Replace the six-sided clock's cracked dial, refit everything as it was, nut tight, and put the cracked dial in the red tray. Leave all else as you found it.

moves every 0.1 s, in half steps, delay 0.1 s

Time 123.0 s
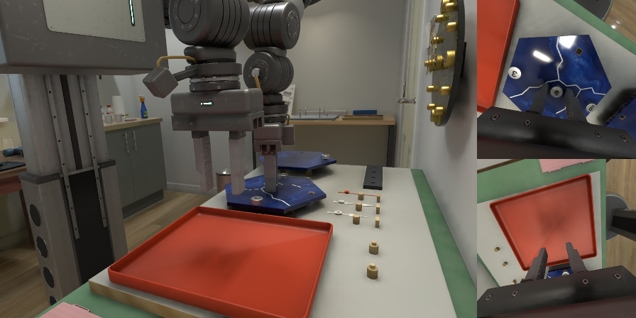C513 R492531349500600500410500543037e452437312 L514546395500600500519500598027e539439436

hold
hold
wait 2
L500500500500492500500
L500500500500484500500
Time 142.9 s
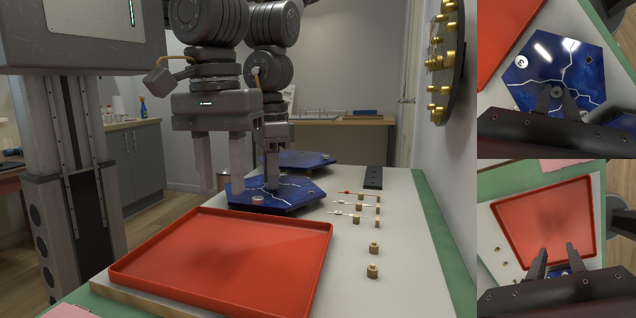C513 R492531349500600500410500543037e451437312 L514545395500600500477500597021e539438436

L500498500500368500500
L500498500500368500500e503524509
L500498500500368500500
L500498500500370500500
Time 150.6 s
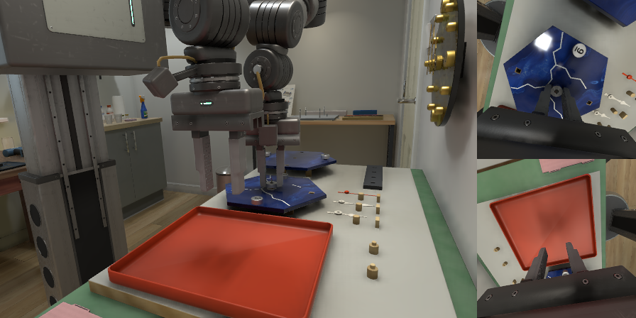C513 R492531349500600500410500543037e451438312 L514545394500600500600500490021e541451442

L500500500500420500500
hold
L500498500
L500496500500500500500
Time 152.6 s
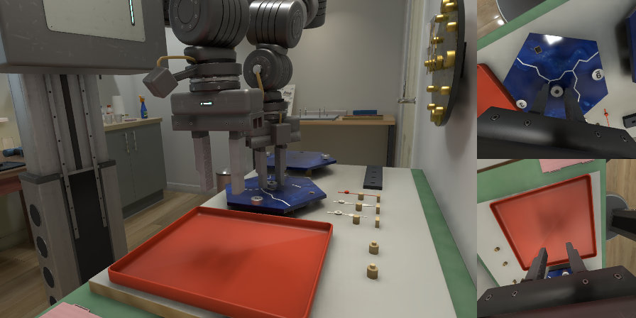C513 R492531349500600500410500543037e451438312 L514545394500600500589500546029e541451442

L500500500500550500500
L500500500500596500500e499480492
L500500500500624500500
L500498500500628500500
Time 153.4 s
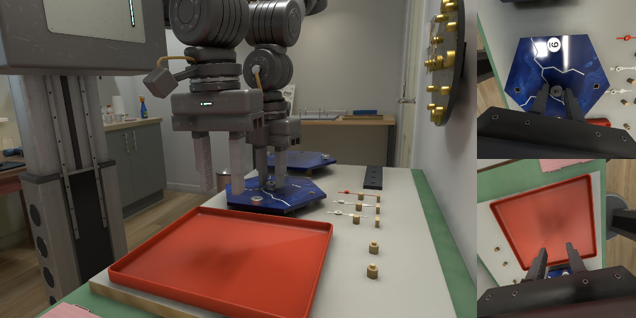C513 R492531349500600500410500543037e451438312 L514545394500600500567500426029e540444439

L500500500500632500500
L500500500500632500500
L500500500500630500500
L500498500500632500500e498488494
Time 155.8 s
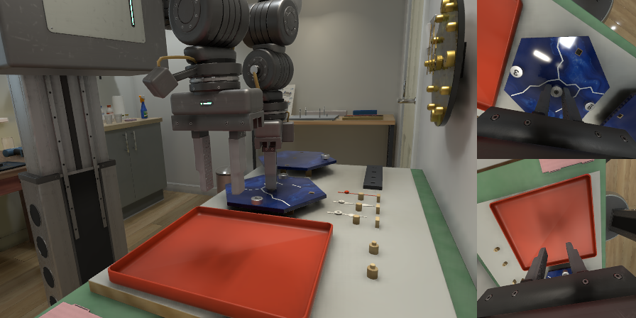C513 R492531349500600500410500543037e452437312 L514545395500600500515500599021e537433433

L500500500500376500500
L500500500500370500500
L500500500500368500500
L500500500500370500500e508524516
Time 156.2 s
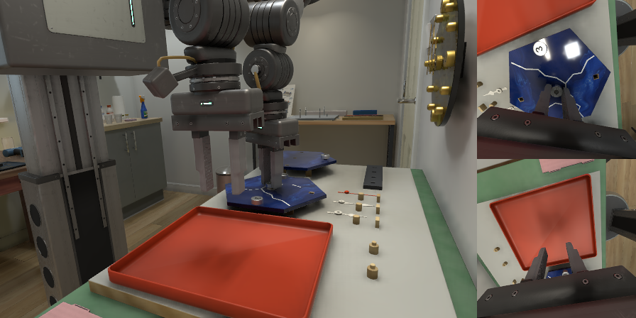C513 R492531349500600500410500543037e451437312 L514545395500600500437500578021e539438436

L500500500500370500500
L500500500500368500500
L500500500500370500500
L500500500500370500500e501522510
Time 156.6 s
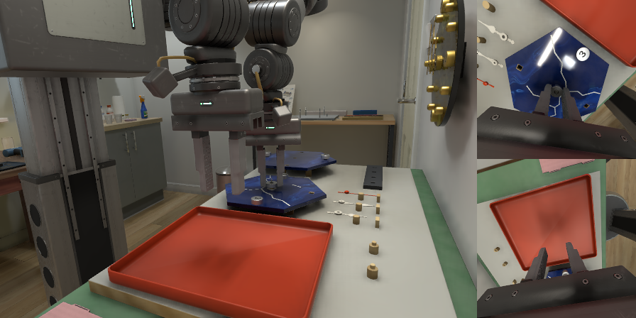C513 R492531349500600500410500543037e451438312 L514545395500600500400500499021e540444439

L500500500500370500500
L500500500500368500500
L500500500500370500500
L500500500500372500500e502514506
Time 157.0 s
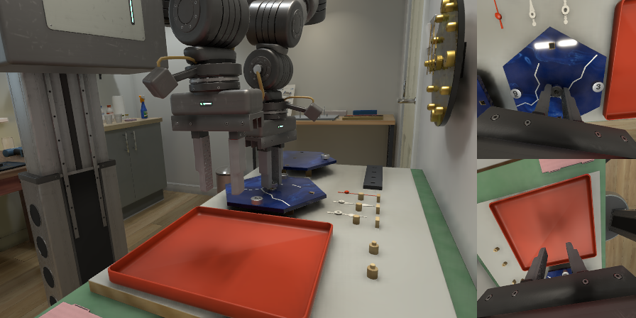C513 R492531349500600500410500543037e452437312 L514545395500600500439500421021e541449442

L500500500500370500500e502494499
L500500500500368500500
L500500500500370500500e499496498
L500500500500368500500e499498498
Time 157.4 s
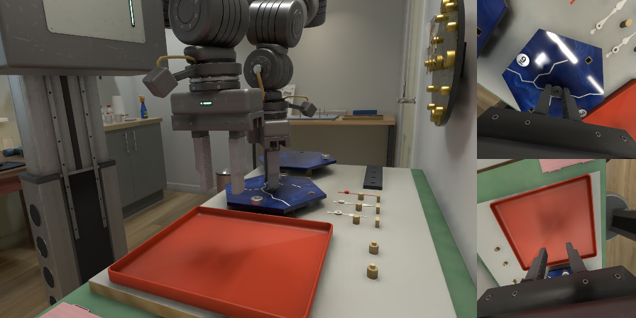C513 R492531349500600500410500543037e451437312 L514545395500600500523500403021e541450442

L500500500500370500500
L500500500500370500500e499498498
L499500498500370500500
L500500500500368500500e498496494
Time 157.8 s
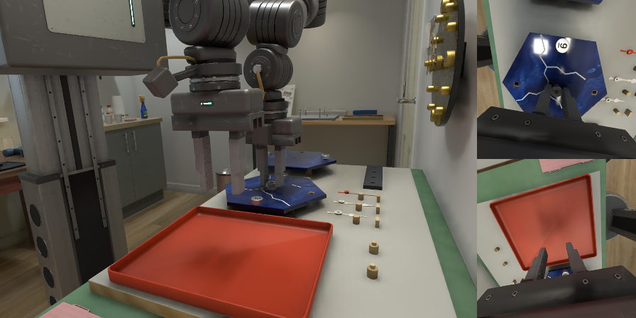C513 R492531349500600500410500543037e452437312 L514545395500600500591500457021e541450442

L500500500500368500500e499500498
L500500500500378500500
L500500500500420500500
L500500500500466500500
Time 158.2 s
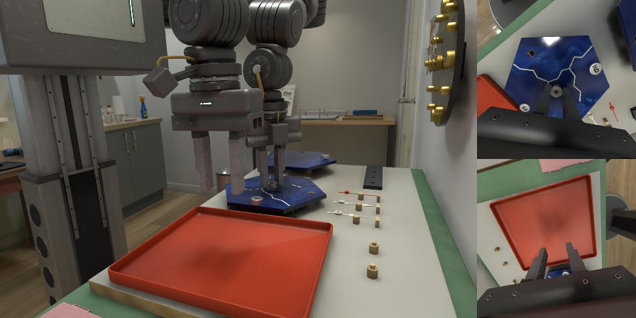C513 R492531349500600500410500543037e452437312 L514545395500600500592500540021e541451442

L500498500
L500496500
hold
L500496500
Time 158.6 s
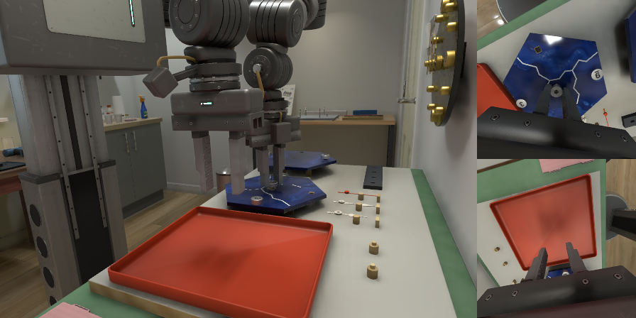C513 R492531349500600500410500543037e452437312 L514544395500600500588500547021e541451443

hold
hold
hold
L500484500
L501470497500502500500e504470501
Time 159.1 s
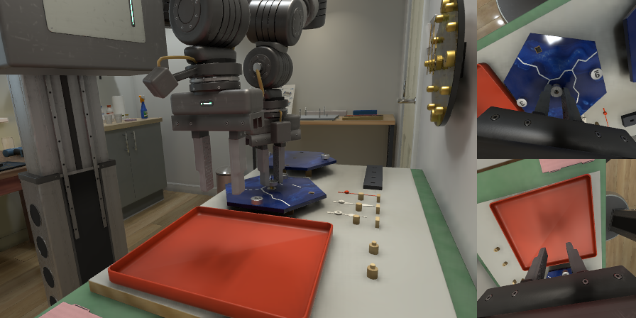C513 R492531349500600500410500543037e451437312 L514544395500600500588500547021e541451443

L510466482500518500500
L522474460500536500500
L536486434500558500500
L547496416500574500500
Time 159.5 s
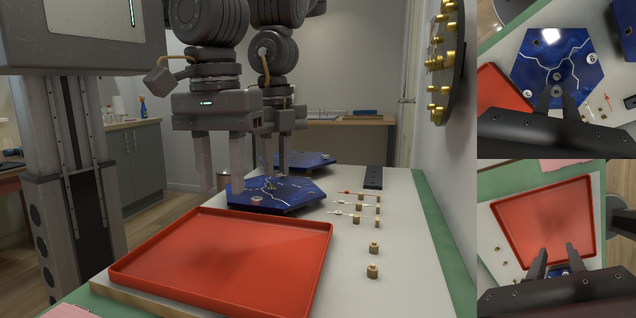C513 R492531349500600500410500543037e451437312 L517538389500600500595500531021e541445440

L554500407500584500500
L554502407500584500500e452480424
L546520420497574499500e453498427
L535540437497558499500e453522438
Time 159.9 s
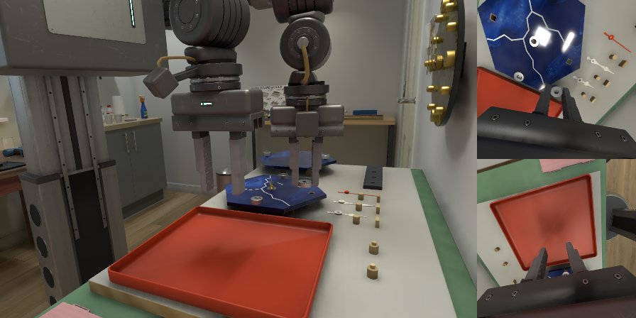C513 R492531349500600500410500543037e451437312 L527538371499600501597501476021e533442427

L520558466497534499500e467540459
L508564487e477542476
L502552499e488536491
L499534503
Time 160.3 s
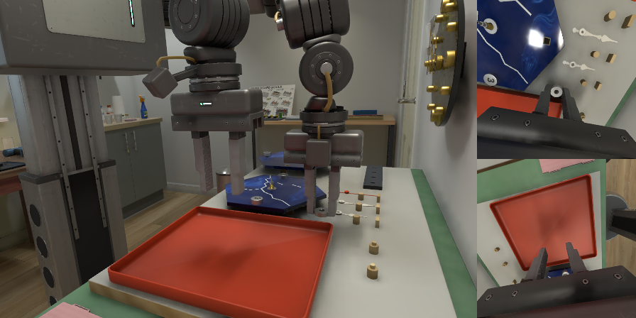C513 R492531349500600500410500543037e452437312 L530549365499600500590500457021e526448418

L499516503
L498506501500500500512
hold
hold
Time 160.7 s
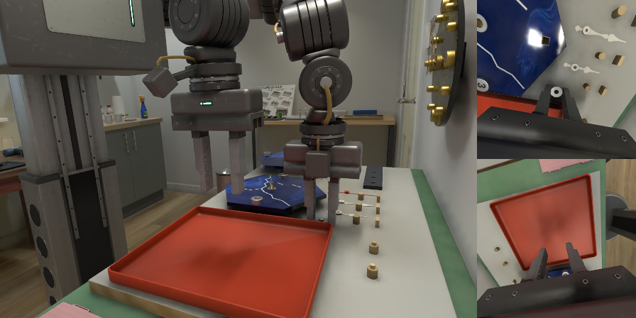C513 R492531349500600500410500543037e452437312 L530552365500600500590500457021e525451418

hold
hold
hold
L498482501
L499462503
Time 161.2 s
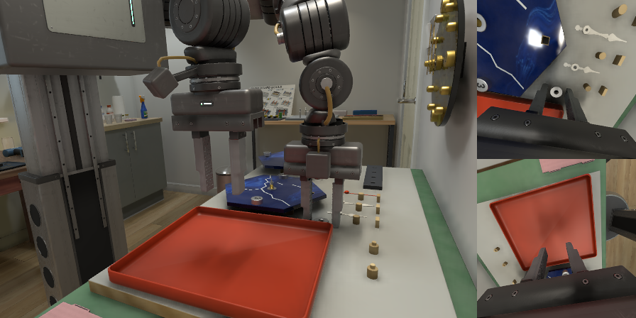C513 R492531349500600500410500543037e452437312 L531552365500600500590500457033e525451418

L498436505
L493424515500500500497
L473440545
L454472580e550468563
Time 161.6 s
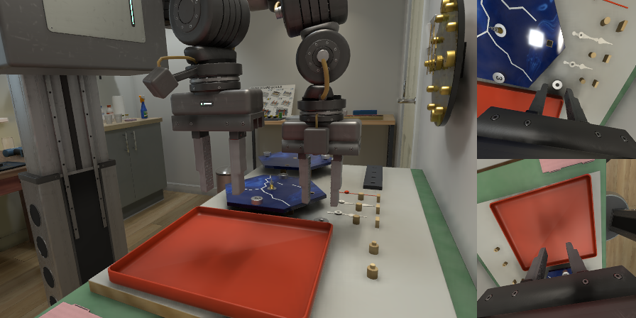C513 R492531349500600500410500543037e452437312 L530542366500600499590500457033e528443421

L442494601
L441502605
L444510596
L452520580
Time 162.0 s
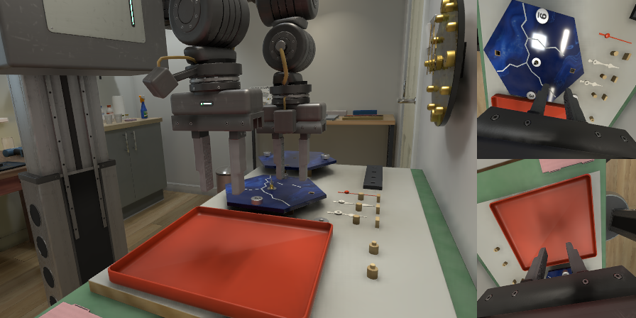C513 R492531349500600500410500543037e451437312 L520538383500600499590499457030e538439434

L470530549503500501497
L488538519
L497536503
L498526501
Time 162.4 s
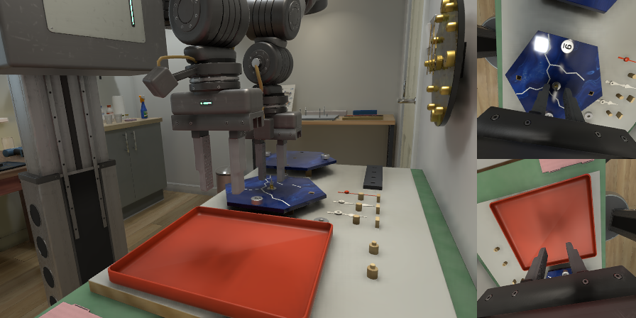C513 R492531349500600500410500543037e451437312 L514543395500600500590500457027e541444440

L500514500
hold
hold
hold
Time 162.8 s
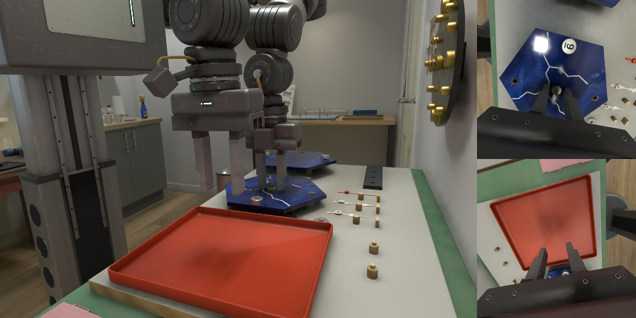C513 R492531349500600500410500543037e452437312 L514547395500600500590500457027e540447440

L500500500500500500473
hold
hold
hold
